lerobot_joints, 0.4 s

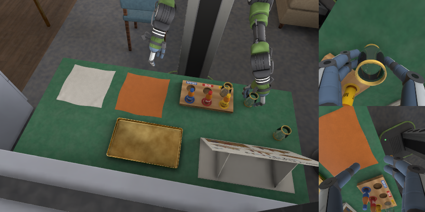R joints -4 -34 123 -18 -53 -151, 311 -233 151, 0 1 -100, -94 33 1, 50, tips 0 -34 145, 12 33 146, -12 33 147. L joints 3 -15 93 -30 -49 -129, 397 282 47, -1 0 -100, 77 64 -1, 49, tips 0 33 145, 12 -33 146, -12 -32 146. Torso joints 828. Base. Camera 1058 -110 979, -50 -7 -86, -17 99 2
{"right_j1.pos": -3.5, "right_j2.pos": -33.7, "right_j3.pos": 123.0, "right_j4.pos": -17.8, "right_j5.pos": -53.1, "right_j6.pos": -151.0, "right_grip.pos": 39, "right_thumb_x.pos": 0.0, "right_thumb_y.pos": -34.0, "right_thumb_z.pos": 145.4, "right_index_x.pos": 11.5, "right_index_y.pos": 32.9, "right_index_z.pos": 146.3, "right_middle_x.pos": -11.5, "right_middle_y.pos": 32.9, "right_middle_z.pos": 146.6, "left_j1.pos": 3.5, "left_j2.pos": -15.2, "left_j3.pos": 93.3, "left_j4.pos": -30.3, "left_j5.pos": -48.8, "left_j6.pos": -129.2, "left_grip.pos": 39, "left_thumb_x.pos": 0.0, "left_thumb_y.pos": 33.1, "left_thumb_z.pos": 145.3, "left_index_x.pos": 11.5, "left_index_y.pos": -33.4, "left_index_z.pos": 146.4, "left_middle_x.pos": -11.5, "left_middle_y.pos": -32.2, "left_middle_z.pos": 146.5, "t1.pos": 828.2, "forward.pos": 0.0, "left.pos": 0.0, "turn_left.pos": 0.0}

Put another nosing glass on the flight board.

{"right_j1.pos": -3.5, "right_j2.pos": -33.7, "right_j3.pos": 123.0, "right_j4.pos": -17.8, "right_j5.pos": -53.1, "right_j6.pos": -151.0, "right_grip.pos": 39, "right_thumb_x.pos": 0.0, "right_thumb_y.pos": -33.8, "right_thumb_z.pos": 145.0, "right_index_x.pos": 11.5, "right_index_y.pos": 32.6, "right_index_z.pos": 146.2, "right_middle_x.pos": -11.5, "right_middle_y.pos": 33.5, "right_middle_z.pos": 146.6, "left_j1.pos": 3.5, "left_j2.pos": -15.3, "left_j3.pos": 93.9, "left_j4.pos": -30.1, "left_j5.pos": -49.2, "left_j6.pos": -129.6, "left_grip.pos": 25, "left_thumb_x.pos": 0.0, "left_thumb_y.pos": 15.7, "left_thumb_z.pos": 140.4, "left_index_x.pos": 11.5, "left_index_y.pos": -19.8, "left_index_z.pos": 143.6, "left_middle_x.pos": -11.5, "left_middle_y.pos": -18.9, "left_middle_z.pos": 143.2, "t1.pos": 828.3, "forward.pos": 0.0, "left.pos": 0.2, "turn_left.pos": 0.0}
